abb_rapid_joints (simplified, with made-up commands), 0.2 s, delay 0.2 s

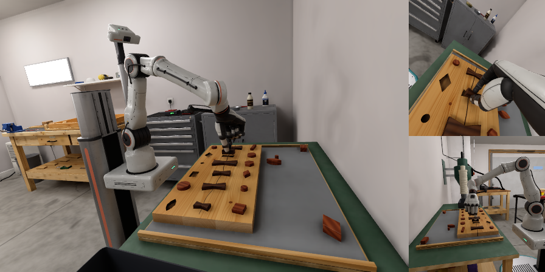R joints 19 13 103 14 90 -140, 543 -17 82, 1 4 -100, 17 98 4, 0, tips 21 53 176, 23 81 178, 9 64 89, -15 61 79, -31 60 72. Torso joints 394. Base. Camera 727 -876 369, -31 92 -25, 95 29 -10
MoveAbsJ [18.8,13.0,102.8,13.8,89.9,-140.0], v10, fine, tool0;
g_MoveTo 0.0;
Set_thumb [21.3,52.6,176.1];
Set_index [22.6,80.8,178.0];
Set_middle [9.5,63.8,88.6];
Set_ring [-14.7,61.1,79.4];
Set_little [-31.3,59.6,72.2];
Set_torso [394.4];
Set_base [0.0,0.0,0.0];

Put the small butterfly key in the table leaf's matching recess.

MoveAbsJ [18.5,13.6,103.6,14.0,89.9,-141.0], v20, fine, tool0;
Set_thumb [22.5,63.3,173.0];
Set_index [24.2,69.8,174.5];
Set_middle [9.3,64.1,89.4];
Set_ring [-15.0,61.6,79.0];
Set_little [-30.3,58.8,72.2];
